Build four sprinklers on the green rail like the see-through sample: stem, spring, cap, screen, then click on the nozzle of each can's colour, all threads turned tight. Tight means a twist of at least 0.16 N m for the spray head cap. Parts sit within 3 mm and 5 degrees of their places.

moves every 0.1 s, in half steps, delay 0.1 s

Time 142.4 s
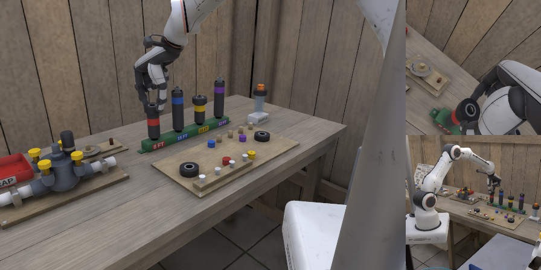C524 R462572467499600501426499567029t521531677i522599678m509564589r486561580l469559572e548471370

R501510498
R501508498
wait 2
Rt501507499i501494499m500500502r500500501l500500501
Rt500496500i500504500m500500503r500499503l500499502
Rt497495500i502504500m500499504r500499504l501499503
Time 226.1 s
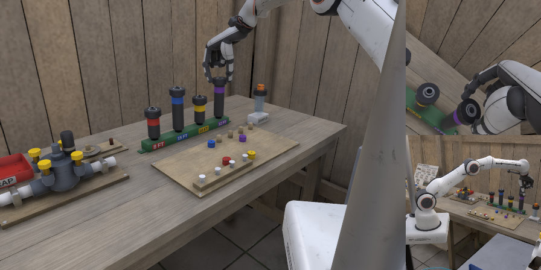C524 R517562518500600502426499567014t496540677i545589678m509563599r486559588l470557579e567493397

Rt514508500i491491497
Rt515508499i490492497
Rt517509498i489492496
Rt518510497i489491496
Rt517512497i489489496
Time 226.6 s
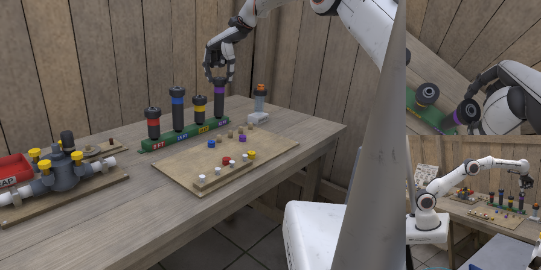C524 R517562518500600502426499567026t506532677i534596678m509563599r486559588l470557579e567493397

R501496496t515514497i491487497
Rt512515497i494487497
Rt505500500i497501500
Rt501497500i499504500
Rt500496500i501504500
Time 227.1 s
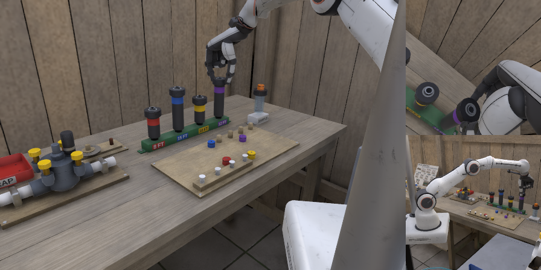C524 R517562518500600502426498567030t520529677i521599678m509563599r486559588l470557579e567493397

Rt493498500i507502500
Rt484503500i516497500
Rt477508500i521492500
Rt481511500i518490500
Rt492511499i508490499
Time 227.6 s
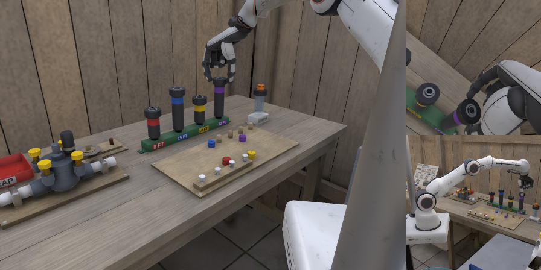C524 R517562518500600502426499567030t503529677i538599678m509563599r486559588l470557579e567493397

Rt503513499i498488498
Rt510514499i493486497
R501498498t512509501i493489498
Rt512508500i493490497
Rt513508500i492491497
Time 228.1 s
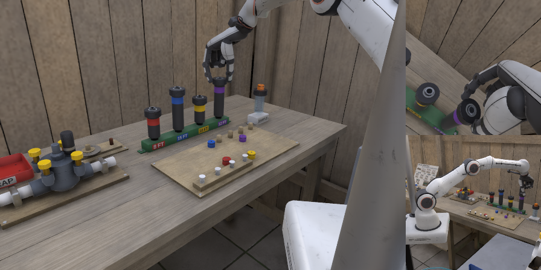C524 R517562518500600502426499567015t498539677i544589678m509563599r486559588l470557579e567493397

Rt514508499i491492497
Rt515508498i489492496
Rt517509498i489491496
Rt517511497i489490496
Rt516513497i490489497
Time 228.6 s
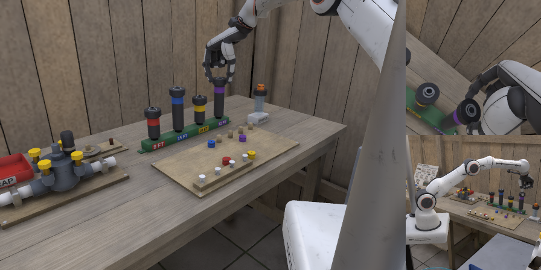C524 R517562518500600502426499567025t507532677i534595678m509563599r486559588l470557579e567493397

Rt514514497i493488497
Rt506501500i495501500
Rt503498500i498503500
Rt501497500i499504500
Rt497498500i504503500
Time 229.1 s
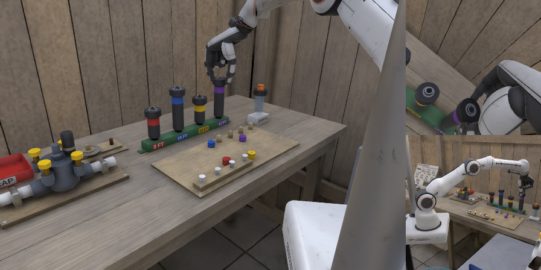C524 R517562518500600502426499567033t520527677i521601678m509563599r486559588l470557579e567493397

Rt487501500i512500500
Rt479506500i520494500
Rt478511500i520490500
Rt487511500i512490500
Rt499512500i501489499
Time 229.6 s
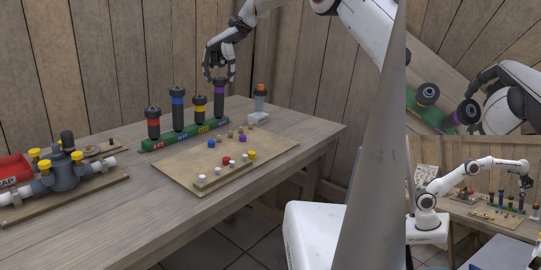C524 R517562518500600502426499567027t498532677i543596678m509563599r486559588l470557579e567493397

Rt508514499i494487497
Rt511514499i493487497
Rt512509500i493490497
Rt513508500i493491497
Rt514507499i491491496
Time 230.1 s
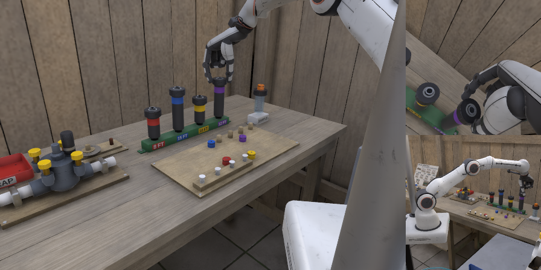C524 R517562518500600502426499567016t498539677i544590678m509563599r486559588l470557579e567493397

Rt515508498i490491496
Rt516509498i489491497
Rt517510498i489490497
Rt516512498i490489497
Rt514514497i491488497
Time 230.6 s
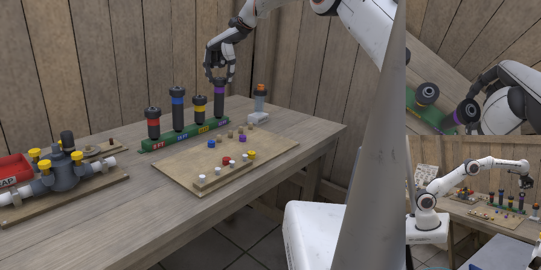C524 R517563518500600502426498567026t510532677i531596678m509563599r486559588l470557579e567493397

Rt512515497
Rt504499499i497502499
Rt501496499i500505499
Rt498496500i501505500
R501498496t491499500i508502500
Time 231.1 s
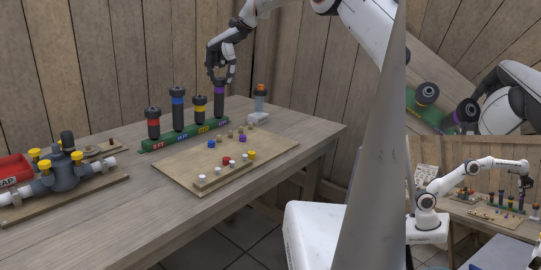C524 R517562518499600502426498567034t521527676i521601677m509563599r486559588l470557579e567493397

Rt482504500i517496500
Rt478510500i522491500
Rt483511500i516489500
Rt494511500i506490500
Rt504513499i496488498
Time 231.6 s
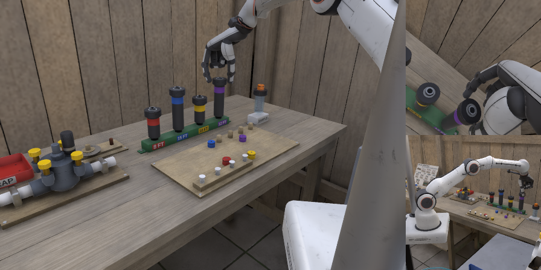C524 R517563518500600502426499567020t495536677i546592678m509563599r486559588l470557579e567493397

Rt510514499i493487497
Rt512510500i493489497
Rt513509500i493490497
Rt513508500i491491497
Rt514509499i490491497
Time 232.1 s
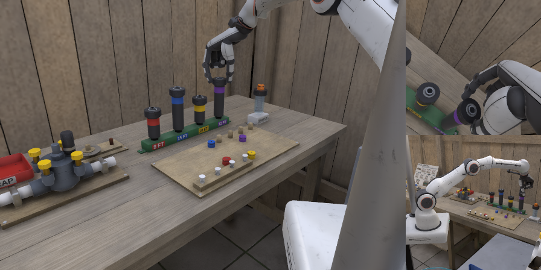C524 R517563518500600502426499567017t498538677i544590678m509563599r486559588l470557579e567493397

Rt516509498i489491496
Rt517510498i489490496
Rt516512497i489489496
Rt515513497i491488497
Rt512514497i493487497
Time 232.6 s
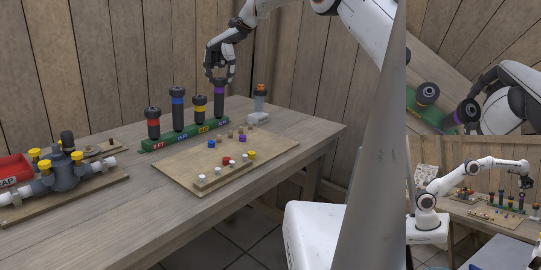C524 R517563518500600502426499567028t513531677i529597678m509563599r486559588l470557579e567493397

Rt505500500i496501500
Rt501497500i498503500
Rt500496500i500504500
Rt495497500i505502500
Rt485501500i514499500
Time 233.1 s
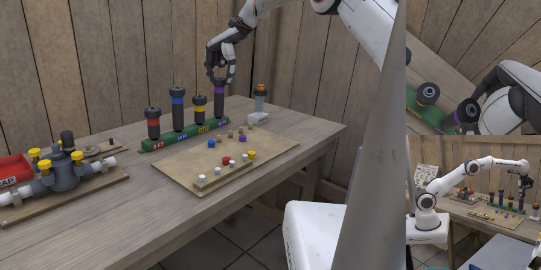C524 R517563518500600502426499567033t520527677i521601678m509563599r486559588l470557579e567493397

Rt478507500i521493500
Rt479511499i520490499
Rt489511499i510490499
Rt501512500i500489499
Rt509514500i493487498
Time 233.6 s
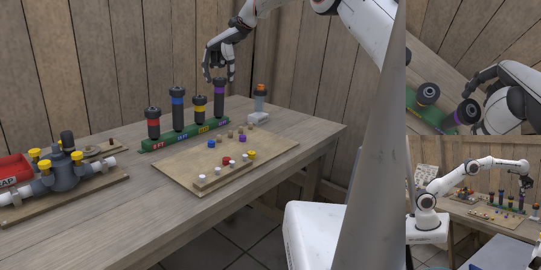C524 R517563518500600502426499567018t494538676i547591678m509563599r486559588l470557579e567493397

Rt510513499i492487497
Rt512509500i493490497
Rt513508500i492490497
Rt515508500i491491497
Rt516508499i489491496
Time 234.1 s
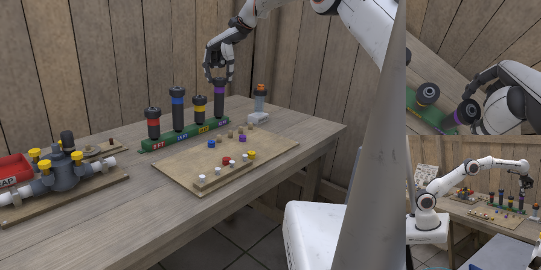C524 R517563518500600502426499567017t498538677i543590678m509563599r486559588l470557579e567493397

Rt518509498i489491496
Rt518511497i489490496
Rt517513497i491488496
Rt514514497i493487497
Ri496486497
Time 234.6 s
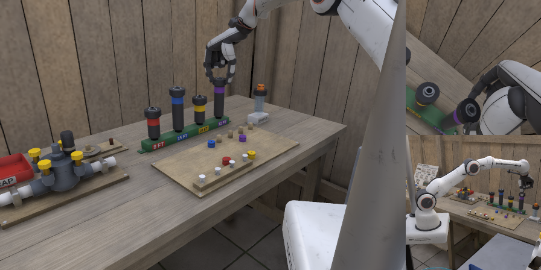C524 R517563518500600502426498567029t515530677i527598678m509563599r486559588l470557579e567493397

Rt503498500i497502500
Rt500495500i499504500
Rt497496500i502503500
R501498498t489499500i510500500
Rt481505500i519495500
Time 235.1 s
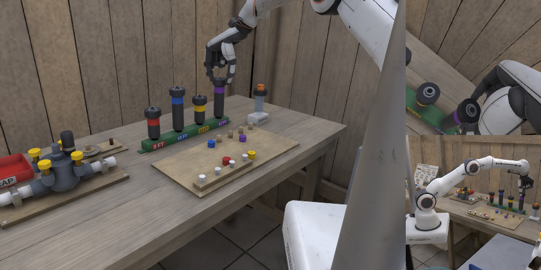C524 R517563518500600502426499567035t520526677i522602678m509563599r486559588l470557579e567493397

Rt478510500i521491500
Rt485511499i514490499
Rt497512500i504490499
Rt506513500i495488498
Rt510514499i493486497
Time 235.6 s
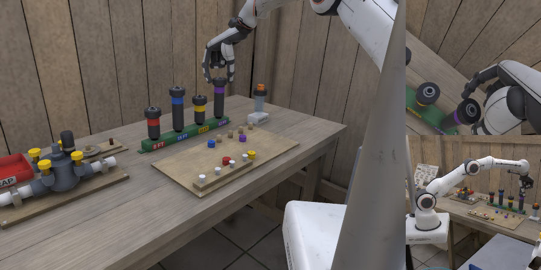C524 R517563518500600502426499567015t495539677i546589678m509563599r486559588l470557579e567493397

Rt511509500i493489497
Rt512508500i493490497
Rt513507500i491491497
Rt515508499i490492497
Rt516508498i489492496
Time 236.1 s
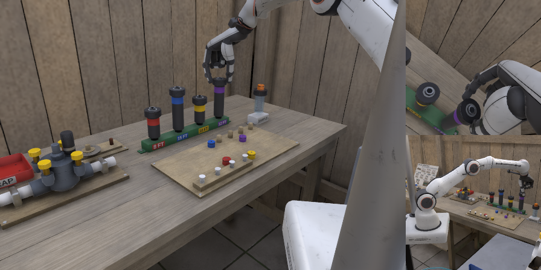C524 R517563518500600502426499567018t499538677i542591678m509563599r486559588l470557579e567493397

Rt517510497i489491496
Rt517512497i490489496
Rt515513497i491488497
Rt512515497i494487497
Rt504500500i496501500
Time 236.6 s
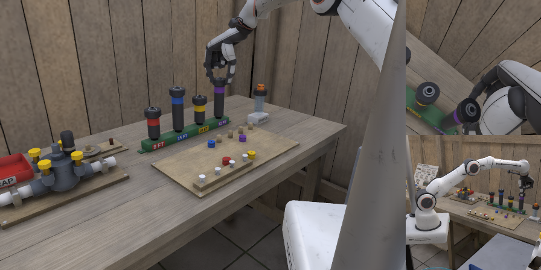C524 R517563518500600502426498567029t516530677i525598678m509563599r486559588l470557579e567493397

Rt501497500i499504500
Rt500496500i501504500
Rt494498500i507502500
Rt484503500i516497500
Rt477509500i521492500
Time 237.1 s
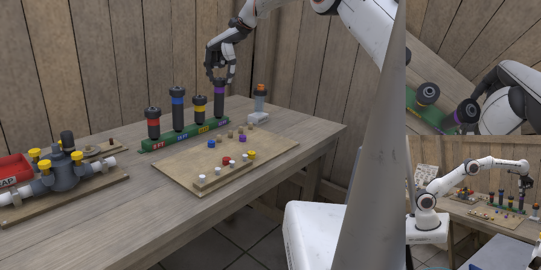C524 R517563518500600502426499567036t516526677i526602678m509563599r486559588l470557579e567493397

Rt480511500i518490500
Rt492511499i508490499
Rt504513499i498488498
Rt510514499i493486497
Rt512509501i493489498
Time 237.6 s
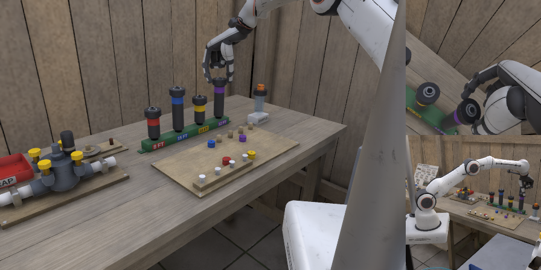C524 R517563518500600502426499567014t495540676i546589677m509563599r486559588l470557579e567493397

Ri493490498
Rt513508500i492491497
Rt514508499i490491497
Rt516508498i489492496
Rt517509497i489491496
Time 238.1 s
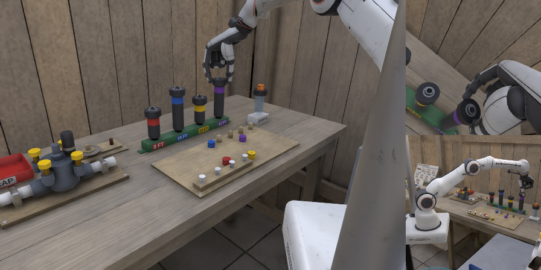C524 R517563518500600502426499567019t501537677i541592679m509563599r486559588l470557579e567493397

Rt516511497i489490496
Rt515512497i490488497
Rt513514497i493487497
Rt506500500i495501500
Rt502498500i498503500
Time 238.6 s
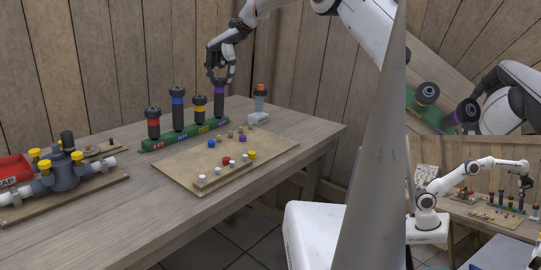C524 R517563518500600502426498567029t518530677i523598678m509563599r486559588l470557579e567493397

Rt501496500i499504500
Rt497497500i504503500
R501498498t488500500i513500500
Rt479506500i520494500
Rt478511500i520490500
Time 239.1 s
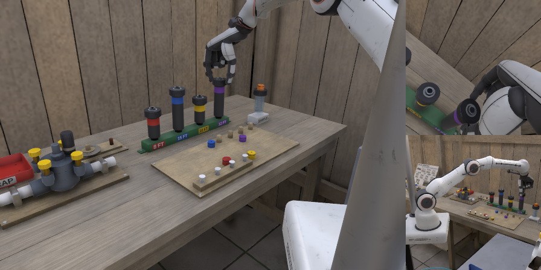C524 R517563518500600502426499567035t515526677i527602678m509563599r486559588l470557579e567493397

Rt487511499i512490499
Rt499512499i501489498
Rt508513500i494487498
Rt510514499i492486497
Rt512509500i493489497
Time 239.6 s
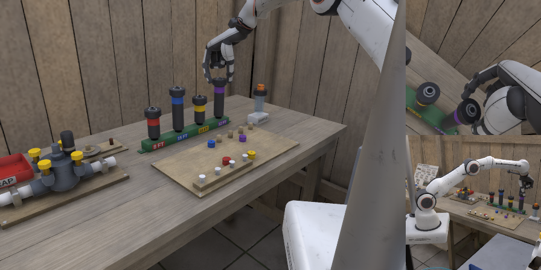C524 R517563518500600502426499567015t495540676i546589678m509563599r486559588l470557579e567493397

Rt513508500i492490497
Rt514508500i491491497
Rt515509499i490491496
Rt516509498i489491496
Rt517510497i489490496
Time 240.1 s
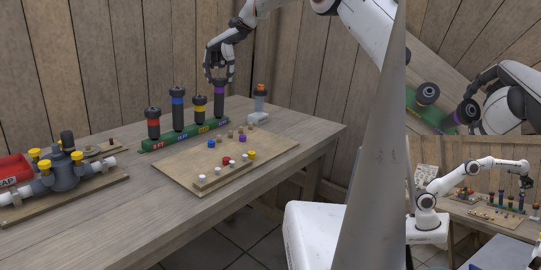C524 R517563518499600502426498567022t503535677i539593679m509563599r486559588l470557579e567493397

Rt516512497i489489496
Rt514513497i492487497
Rt511515497i495486497
Rt503499500i497501500
Rt500496500i499504500
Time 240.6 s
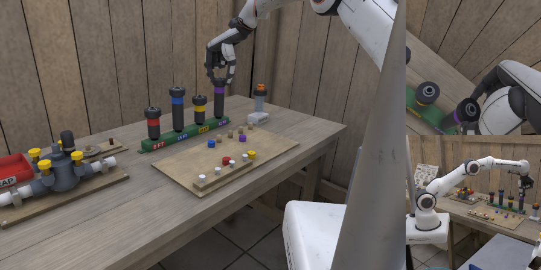C524 R517563518500600502426498567029t521530677i521599678m509563599r486559588l470557579e567493397

Rt498496500i501504500
Rt491498500i509502500
R501498498t482503500i518497500
Rt478509500i522491500
Rt483511500i516489500
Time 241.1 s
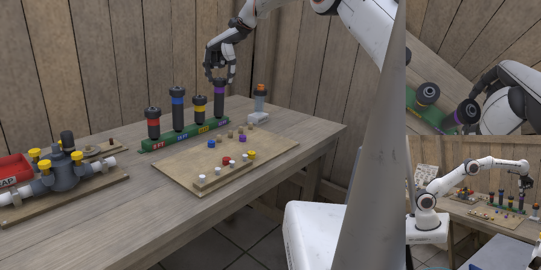C524 R517563518500600502426499567032t506528677i536600678m509563599r486559588l470557579e567493397

Rt494512499i505489499
Rt504513500i496488498
Rt509514499i492487497
Rt512510500
Rt513509500i493490497
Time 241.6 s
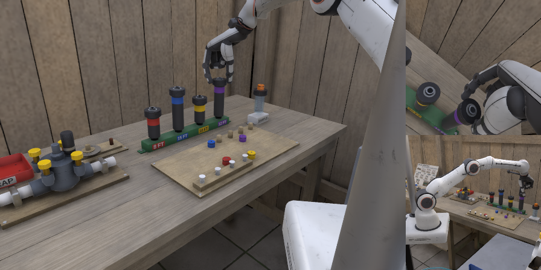C524 R517563518500600502426499567015t496540677i545589678m509563599r486559588l470557579e567493397

Rt514508500i492491497
Rt515508499i490491496
Rt516509498i489491496
Rt518510498i489491496
Rt518511498i489490497
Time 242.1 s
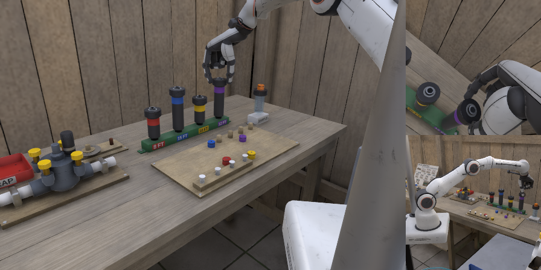C524 R517563518500600502426499567024t504533676i535595678m509563599r486559588l470557579e567493397

Rt518513498i490488497
Rt517514497i493487497
Rt511499500i495501500
Rt508497500i498504500
Rt505496500i499505500
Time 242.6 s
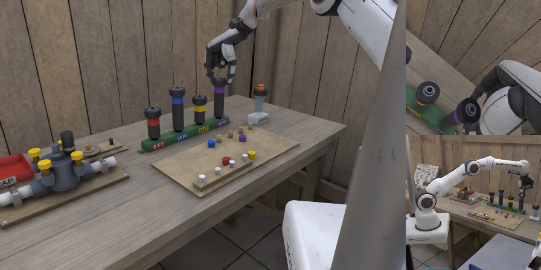C524 R517563518499600502425498567030t516529676i522598678m509563599r486559588l470557579e567493397

R501498498t496498500i505503500
Rt486501500i514499500
Rt478507500i521493500
Rt479511500i519489500
Rt489511500i510490499
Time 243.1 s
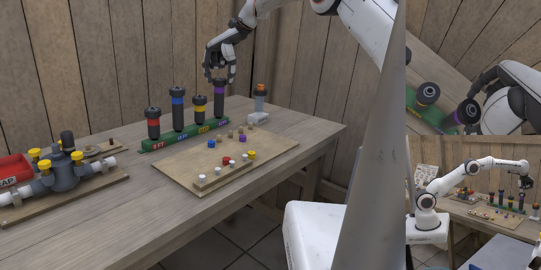C524 R517563518500600502426499567029t501530677i541598679m509563599r486559588l470557579e567493397

Rt501512500i500489498
Rt509514499i493487497
Rt510514499i492487497
Rt512509500i493489497
Rt513508500i492490497
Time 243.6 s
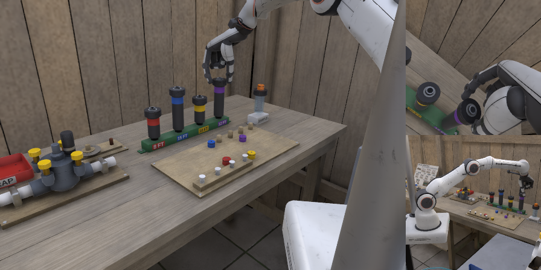C524 R517563518500600502426499567015t495540676i545589678m509563599r486559588l470557579e567493397

Rt515508500i490491497
Rt517508499i489492497
Rt520508499i489492497
Rt521509498i489491496
Rt520510498i489490496
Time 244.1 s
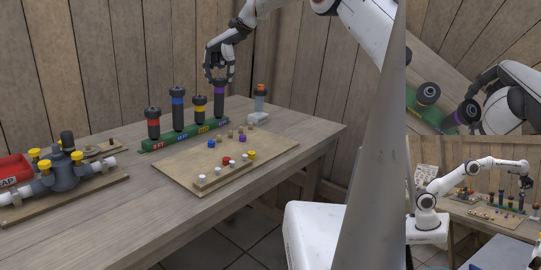C524 R517563518499600502425499567022t502535676i535594678m509563599r486559588l470557579e567493397

Rt519512498i491489497
Rt518514498i494487497
Rt511508499i498491498
Rt509498500i499500499
Rt509493501i499505500
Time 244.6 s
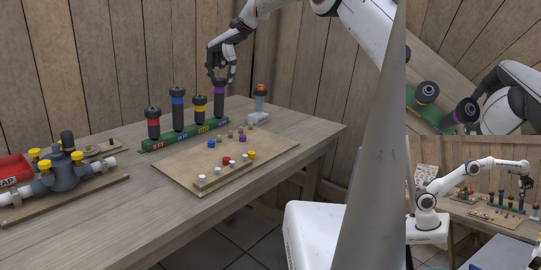C524 R517563518500600502425498566027t512532676i522598678m509563599r486559588l470557579e567493398

hold
hold
hold
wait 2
Rt501501500i501502500m500500503r500499502l500500501
Rt501502500r500497505l501498504
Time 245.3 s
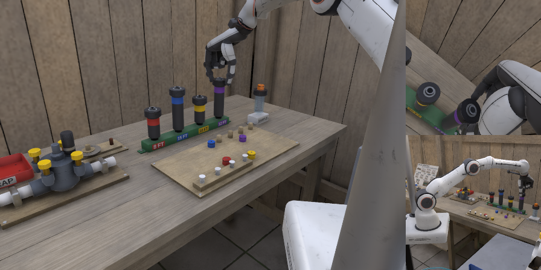C524 R517563518500600502426499567036t520526677i521603678m509563599r486559588l470557580e567493397

Ri500502500m500500503r500498505l501498504
Rt501500500i499503500l500499502
Rt500490502i499513502l500500501
Rt501480502i500523502m500499502
Rt500467500i500534499
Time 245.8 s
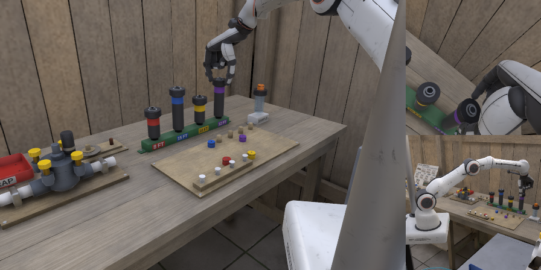C524 R517563518500600502426499567047t521520678i521615680m509563603r486557594l470555584e567493397

Rt501474498i501529496m500499502
Rt500483497l500500501
Rt500490497
hold
hold
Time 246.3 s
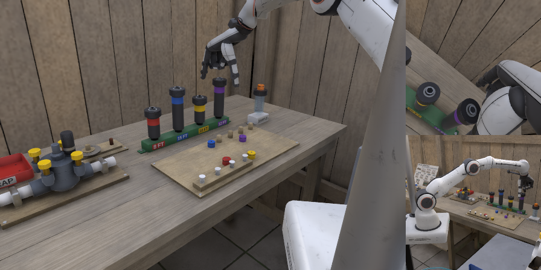C524 R517563518500600502426499567096t522488676i522648676m509562605r486557594l469555585e567493397

hold
R503494497t500502501i500499500
R504482491t500513502i500494502
R505468478t500518501i500490501
R512474454500498500500i500490500
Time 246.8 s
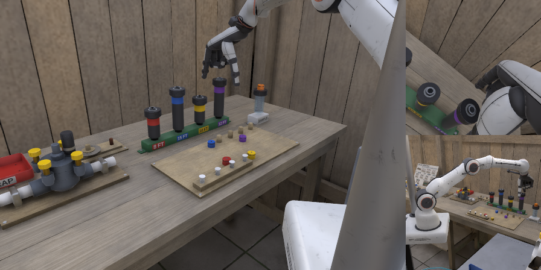C524 R517560516500600502426499567082t522497677i522640679m509562605r486557594l469555585e567489395

R516490430500494500500t500510500i500490500
R521508415500494500500t500511500i500489500
R523520406500492502500t500514500i500488500
R524532402499492502500t500512500i500490500
R526540399498492500500t500509497i500489500
